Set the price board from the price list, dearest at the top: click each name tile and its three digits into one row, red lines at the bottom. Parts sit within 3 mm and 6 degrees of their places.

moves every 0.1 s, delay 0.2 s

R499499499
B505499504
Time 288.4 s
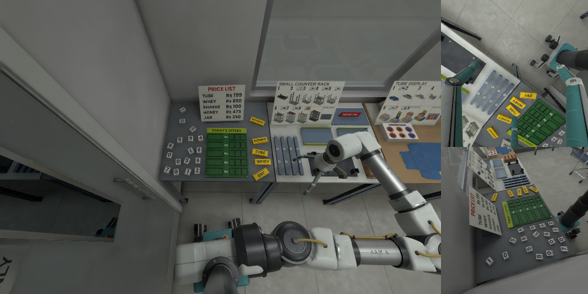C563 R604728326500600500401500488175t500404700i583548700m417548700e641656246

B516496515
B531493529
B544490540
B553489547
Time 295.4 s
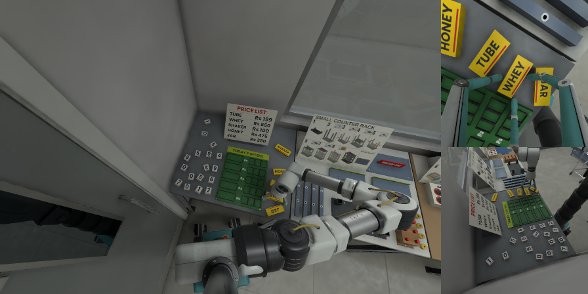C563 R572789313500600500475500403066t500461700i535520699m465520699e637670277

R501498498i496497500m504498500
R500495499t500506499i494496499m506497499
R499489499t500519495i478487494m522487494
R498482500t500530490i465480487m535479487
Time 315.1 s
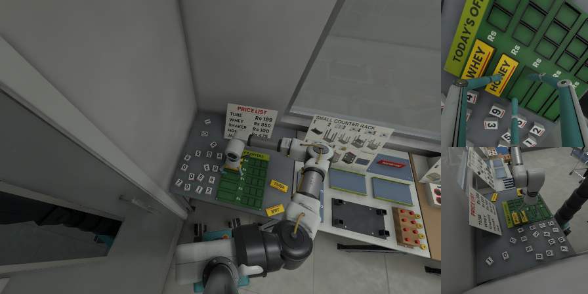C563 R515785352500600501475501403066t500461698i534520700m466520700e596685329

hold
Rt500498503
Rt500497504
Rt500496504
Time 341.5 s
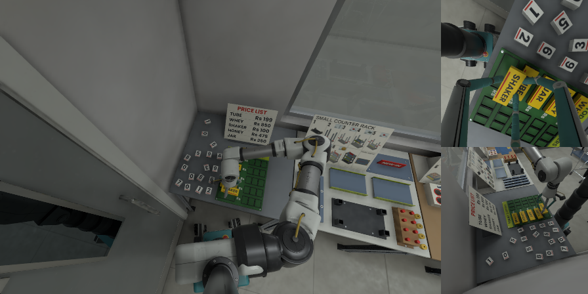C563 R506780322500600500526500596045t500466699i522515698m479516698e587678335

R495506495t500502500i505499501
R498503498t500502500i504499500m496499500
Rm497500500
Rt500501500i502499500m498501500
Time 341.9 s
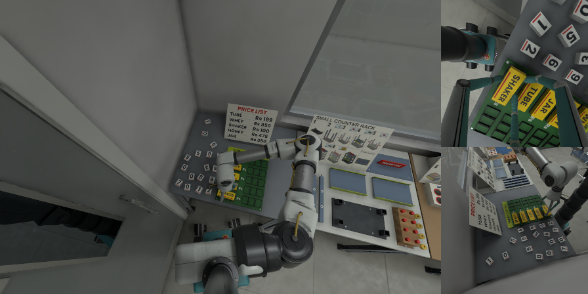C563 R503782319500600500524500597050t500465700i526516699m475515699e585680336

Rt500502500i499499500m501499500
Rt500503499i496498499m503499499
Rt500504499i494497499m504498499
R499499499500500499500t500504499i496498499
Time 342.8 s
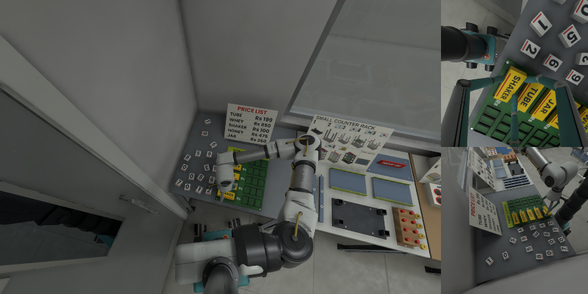C563 R503781319500600500524500597049t500467699i526517699m476514699e585679336

R540489491i500499500
R554493489
R563496488
R567498487i500499500m499501500
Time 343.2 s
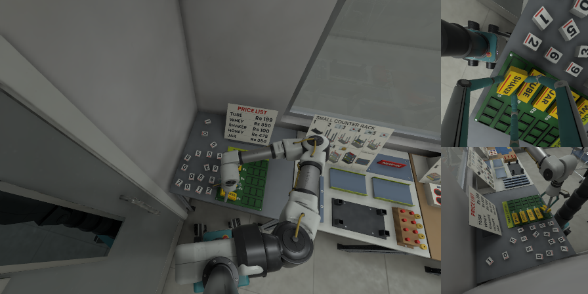C563 R512777318500600500524500597050t500467699i527516699m474515699e597675330

R569498486t500499500i502500500m497502500e567482440
R569498485
R569498486m498501500
R568499486
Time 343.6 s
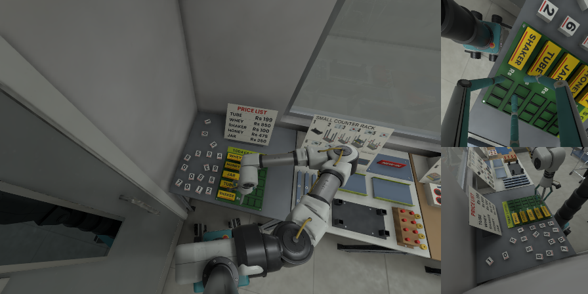C563 R533777315500600500524500597051t500467699i527516699m473516700e618670313

R568499486
R567499486
R564501486
R556506488
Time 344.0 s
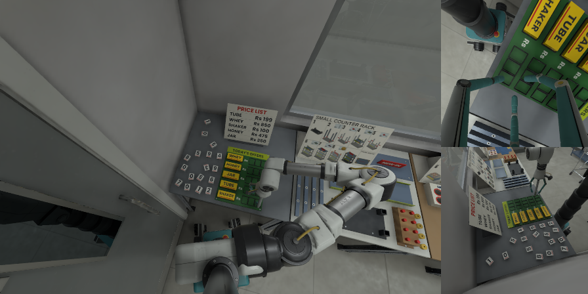C563 R555777311500600500524500597053t500467699i528516699m472517700e634666287

R545511490
R531515494
R517515496
R508512498
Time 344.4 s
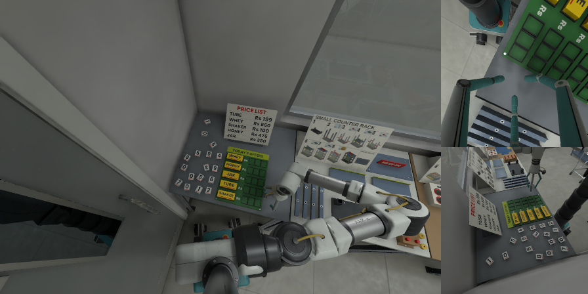C563 R572779308500600500524500597053t500467699i528516699m472517700e639664268

R502508499
hold
hold
R499500499
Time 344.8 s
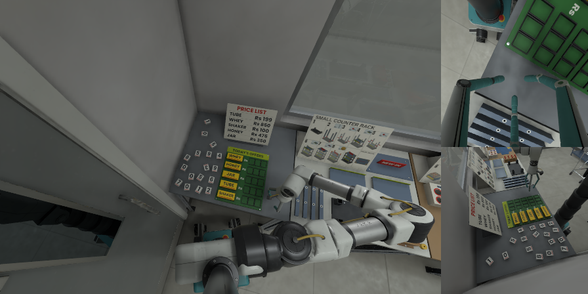C563 R575783307500600500524500597053t500467699i528516699m472517700e640664268

hold
hold
R499509499
R500518500
R500521500
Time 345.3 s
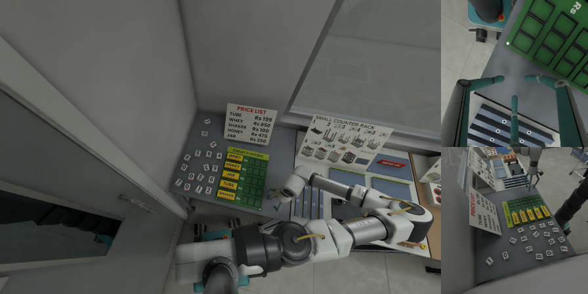C563 R575784308500600500524500597053t500467699i528516699m472517700e640665268

R499517500t500497500i503502500m497501500
R499511500t500494500i506504500m494503500
hold
R499502499
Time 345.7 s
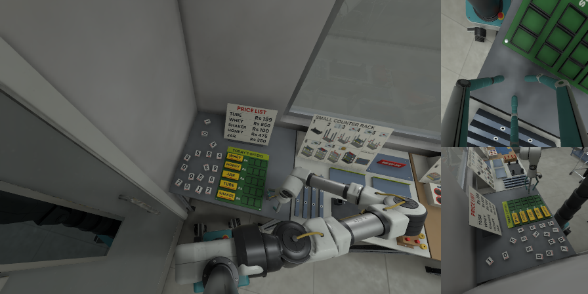C563 R576790308500600500524500597059t500464699i531518699m469518700e639666272

hold
hold
R499497499
R499492499
R498486499
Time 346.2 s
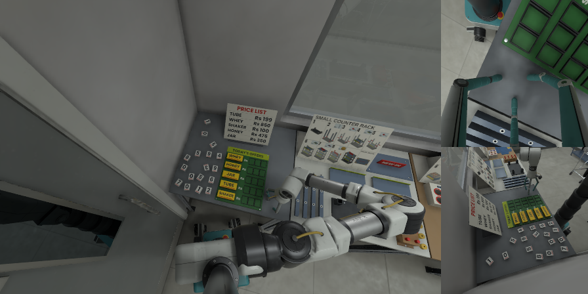C563 R576791308500600500524500597065t500461699i534520699m466520699e638666273

R498483498
R498483499
R499488499
hold
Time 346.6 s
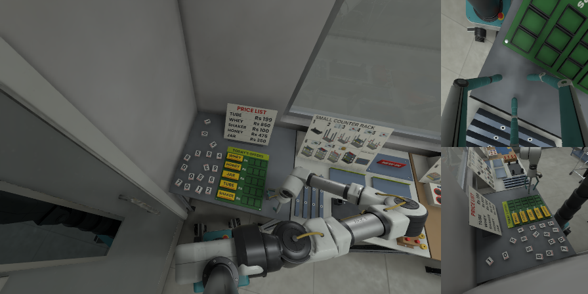C563 R575787308500600500524500597066t500461699i534520699m466520699e639665270

hold
R499498499
hold
hold
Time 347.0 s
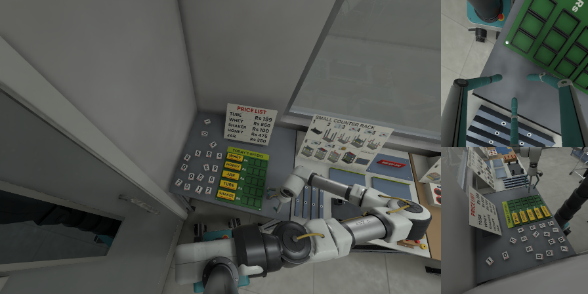C563 R575785308500600500524500597066t500461699i534520699m466520699e639665269

R500496499
R501494498
R506494497
R511496495
R511501495500501500500
R509505496
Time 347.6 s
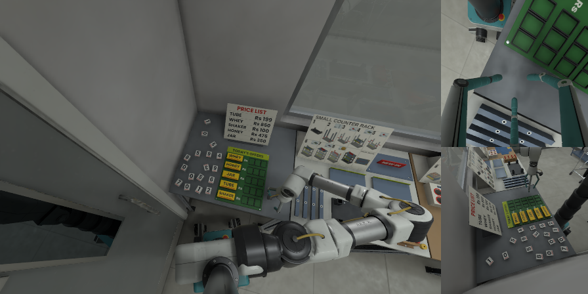C563 R577784307500600500524500597066t500461699i534520699m466520699e640664266

R504506498
R501505499
hold
hold
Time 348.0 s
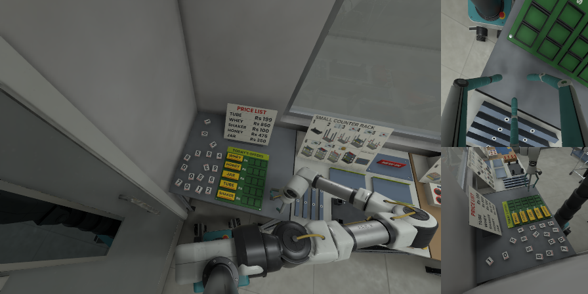C563 R579785307500600500525500597066t500461699i534520699m466520699e640664264

hold
hold
R499495499
R499491499
R496483499
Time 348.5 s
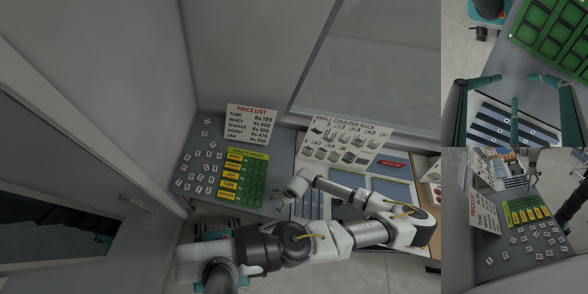C563 R580786307500600500525500597066t500461699i534520699m466520699e640664264

R491477500
R478473502
R464473505
R449480507
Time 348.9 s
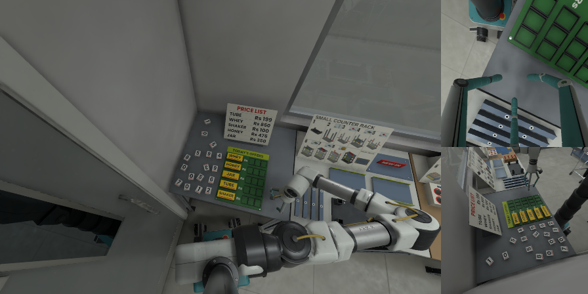C563 R577780307500600500525500597066t500461699i534520699m466520699e640663263

R439487510501499500500e483506569
R432494510e473507584
R430497511e463506590
R429498510e455508588
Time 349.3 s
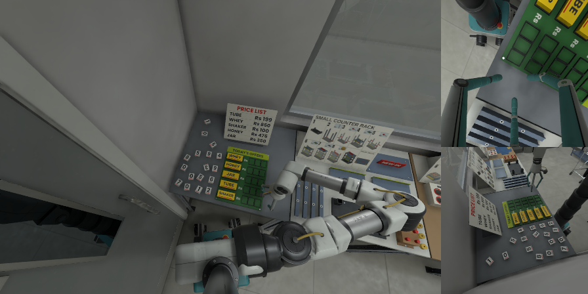C563 R560775310500600500525500597066t500461699i534520699m466520699e635665283

R428499510e448510583
R428499509
R428499509
R429499509500499500500
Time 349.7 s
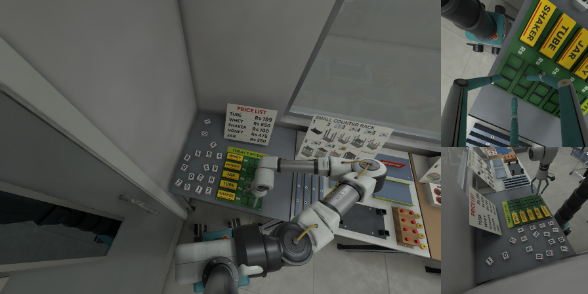C563 R538775313500600500524499597066t500461699i534520699m466520699e619669311

R432499509
R439499508
R448500507e453509530
R461502505e466506520
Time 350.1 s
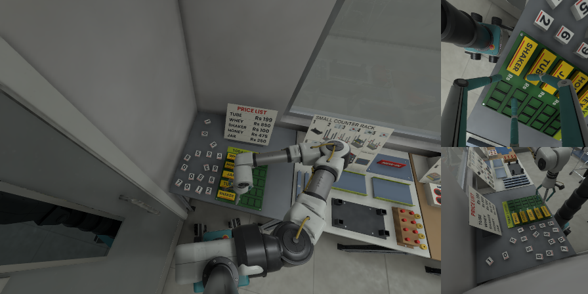C563 R518775316501600500524500597066t500461699i534520699m466520699e599673329

R472503502e477504513
R484504501
R492503500
R497502500
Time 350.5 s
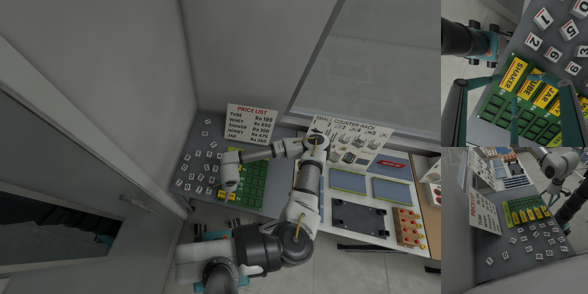C563 R508776318501600500524500597066t500461699i534520699m466520699e589675335

hold
R499500499
hold
hold
R500507499
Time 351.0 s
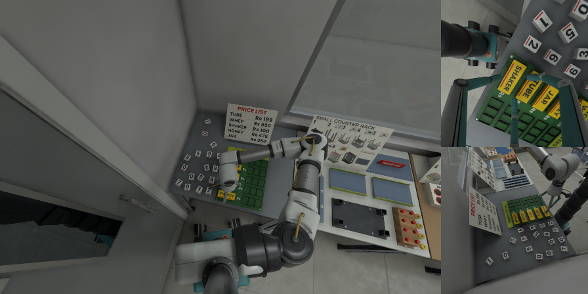C563 R507777318500600500524500597066t500461699i534520699m466520699e589676335

R500516499
R500523499
R500525499
R500521499
R499515499
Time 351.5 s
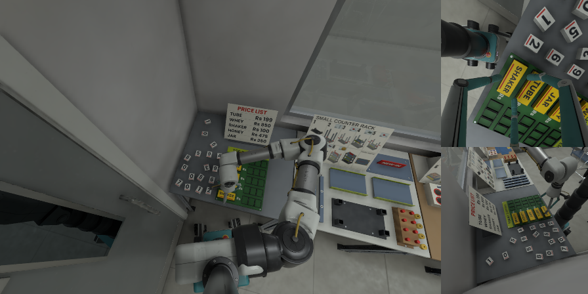C563 R507782318500600500524500597066t500461699i534520699m466520699e588679335

R499510499
R499506499t500502500i498499500m502499500
Rt500505500i496498500m504498500
R498500499m504498500
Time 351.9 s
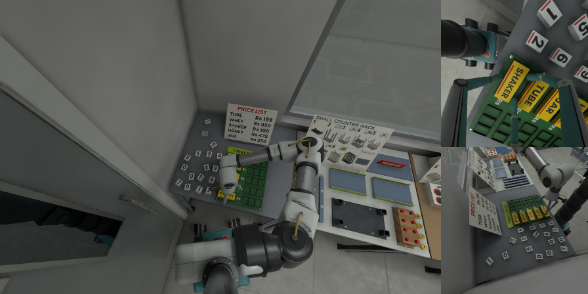C563 R507787318500600500523500597065t500461699i534520699m466520699e587682334

R497498499t500504500i496498500m504498500
R497496499t500511498i486492497m514492497
R498491500t500526493i468481490m532481489
R499485499t500529491i467480487m534480487
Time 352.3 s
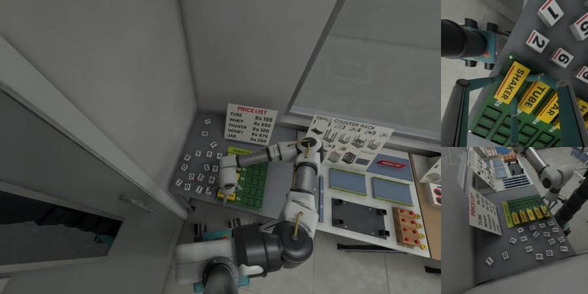C563 R507787318500600500524500597055t500466699i529517699m471517700e587682335

R499479499t500520495i486486495m514486495
R499478499t500514497i509490501m491490501
R499487499500501500500t500510498i510495502m490495502
R499498498t500507499i511497502m489497502
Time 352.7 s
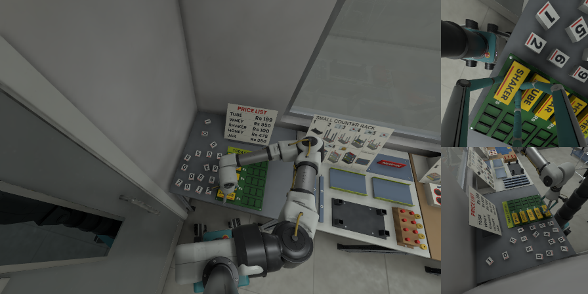C563 R507783318500600500524500597031t500467699i508514694m492514695e588679335

R499505499t500504499i510500502m490499502
R499506499t500502500i509500502m491500502
Rt500500501i508501502m492501502
Rt500499500i506501501m494501501
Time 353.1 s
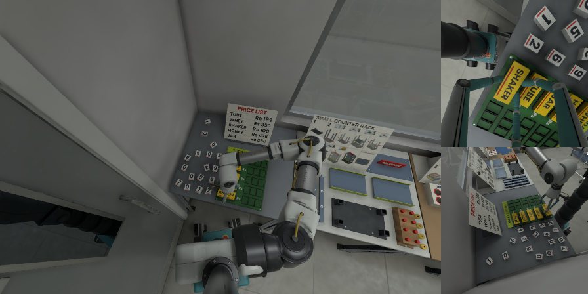C563 R507782318500600500524500597042t500466699i519516697m482516697e588679335

Rt500503500i502499501m498499501
Rt500505499i502497500m499498500
Rt500506500i499496500m502496500
Rt500505499
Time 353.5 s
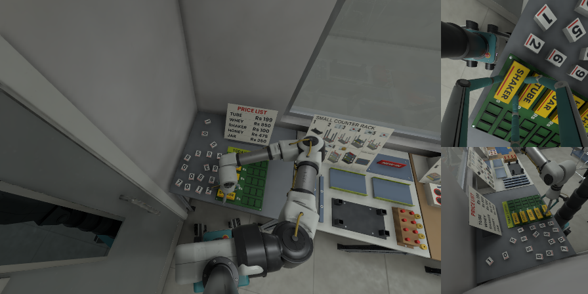C563 R507783318500600500524500597050t500466699i525517699m476517699e588680335

R499500499i500498500m500497500
R499503498502499500500t500504499m499498500
R499506498504499500500t500503500m498498500
R499509498i501499500
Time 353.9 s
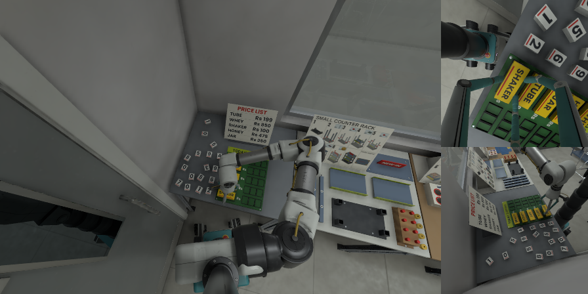C563 R507783318500600500524500597049t500467699i525517699m476517699e588680335

R499510498t500502500m499499500
R499508498t500501500m501500500
R499505499t500500499i501500500m500501500
Rt500499499i501501500m499501500
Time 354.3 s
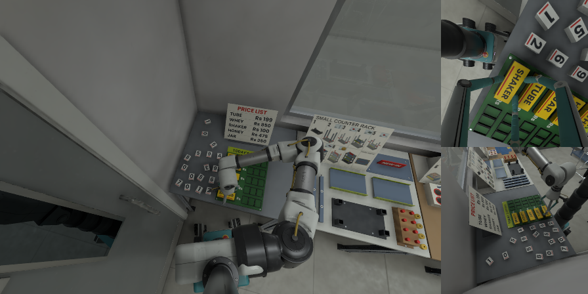C563 R507786318500600503524497597050t500466700i525517699m475517699e587682335

R498498499t500498500i502501500m498501500
R499491499t500497500i503501500m497501500
R498485498499500500500t500495500i506503500m493503500
R497485490498500500500t500497500i506502500m493502500
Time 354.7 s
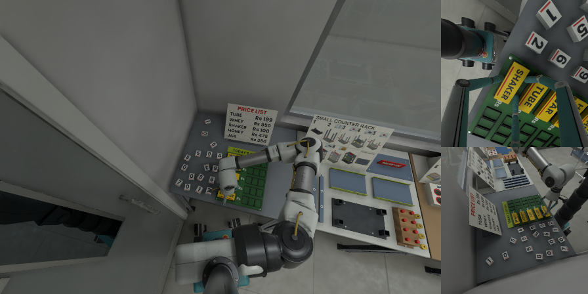C563 R507787318500600504524497597053t500464699i527518699m474518699e587682335

R495490481m494501500
R495497479497500500500i503500500e495501502
R495501482
R496502488
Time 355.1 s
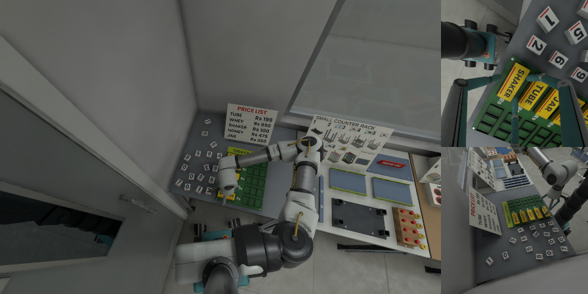C563 R505783314500600502524499597065t500461699i533520699m467520699e586681335

hold
hold
hold
hold
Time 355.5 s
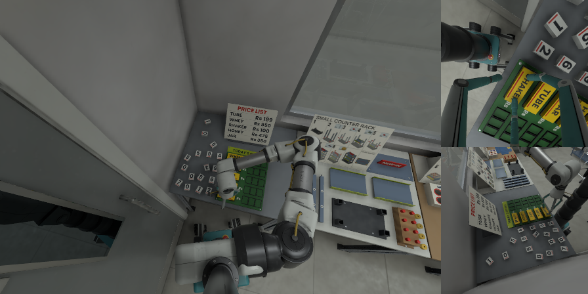C563 R505783311500600500523500597065t500461699i534520699m466520699e584681336

R500506500
R500512500
R500517500
R500520499
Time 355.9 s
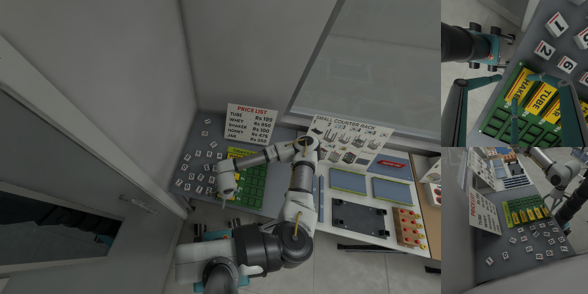C563 R505784312500600500524500597065t500461699i534519698m466519698e584682336

R500520499i501501502m500501502
Rm501501503
Ri502502504m501502504
R501517498497500500500i503503505m502502505
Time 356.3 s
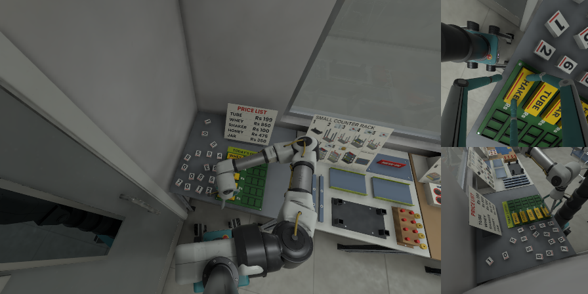C563 R505785313500600502524498597065t500461699i533518696m464518696e584683338

hold
Ri503503506m502503506
R501516498t500503500i501501504m502502504
R501509499t500505500i497499502m504500502
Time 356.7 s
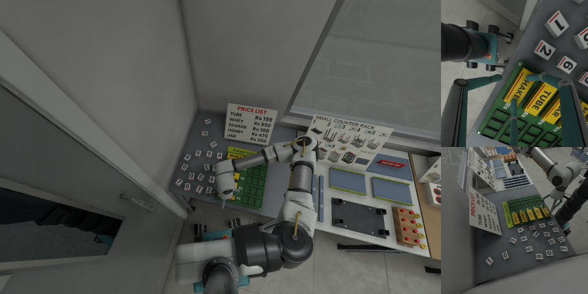C563 R505785313501600503524497597065t500461699i533518698m465519698e583683338

R500499500496501501500t500505500m504499501
R495491504495505501500t500504500
R488483511494511502500i496499501
R476482523492520503500i496499500m504499500
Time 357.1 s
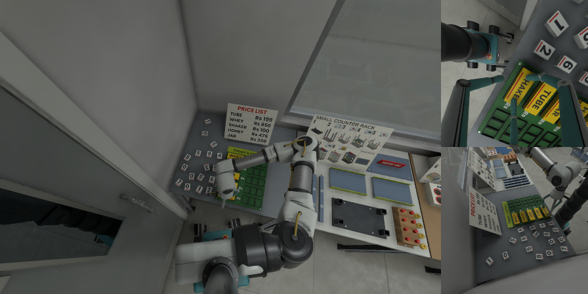C563 R505784312500600500525500597059t500466699i532517699m467518699e584682336

R466484535490528504500t500503499i496498499m504498499
R457491544488534506500t500513497i485491496m515491497
R452494551487538508500t500501500i500499500m500500501
R450497554488541510500t500495501i504502501m498501501
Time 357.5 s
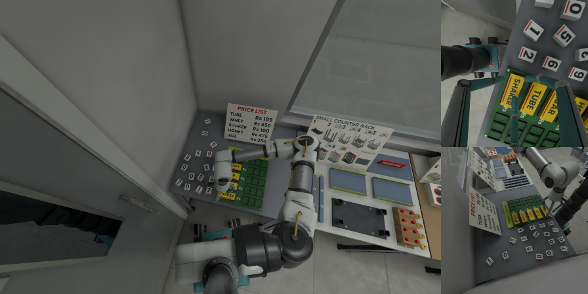C563 R495780321495600491549510587044t500472698i524514698m474515698e583682337

R451497555489542512500t500492502m494504502
R452498555491542513500i503502501e494516497
R452499554493542514500
R453499553495542515500
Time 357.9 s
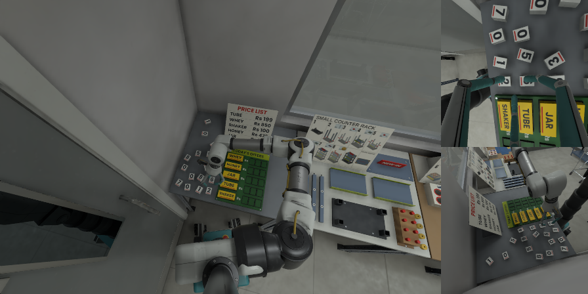C563 R479779337479596484579527555051t500468700i528516699m472516700e579688336

R453499552496542516500
R454499551498542516500
R454499550499542516500
R455500548501541516500
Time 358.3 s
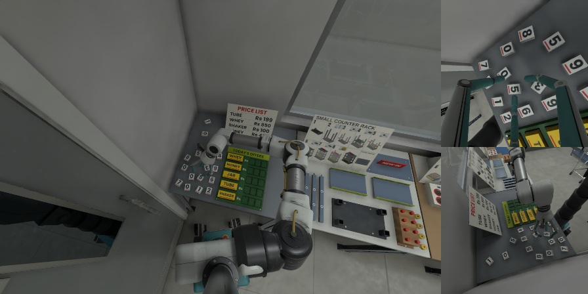C563 R463778355458590493589543514052t500468700i528516700m472516700e576693335

R456502545503540515500
R461505538504535514500
R467508531504530512500
R477512521504523509500
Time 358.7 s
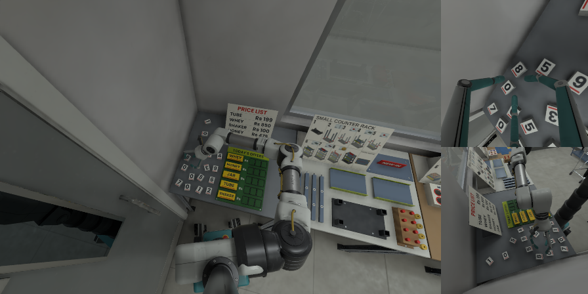C563 R449779371446583515579556477052t500468700i528516700m472516700e570698335

R486513512503517506500
R493511505502511503500
R496508501
hold
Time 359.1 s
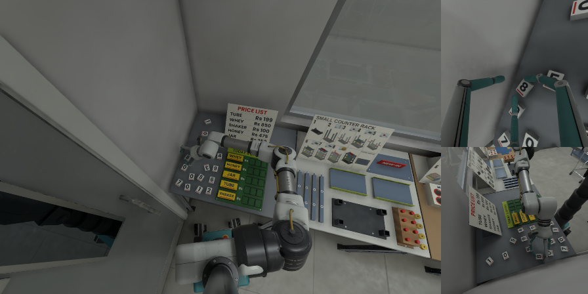C563 R443783378444577529568563463052t500468700i528516700m472516700e566703334

R499502499501501500500
hold
hold
hold
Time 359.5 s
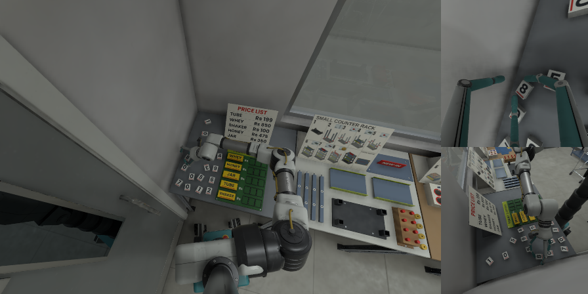C563 R443784378444577531567564462052t500468700i528516700m472516700e566704333

hold
R500500497
R501501496
R501504496e502500500
R500507497e501501499
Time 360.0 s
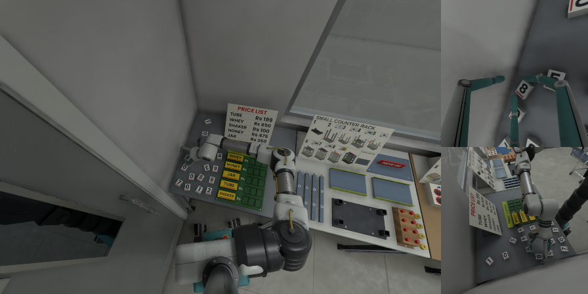C563 R443784378444577532567564462052t500468700i528516700m472516700e566704333

R499508498e500502499
R499508498e499503498
R499507498e500503498
R499505499t500503500i497499500m503498500e500502499
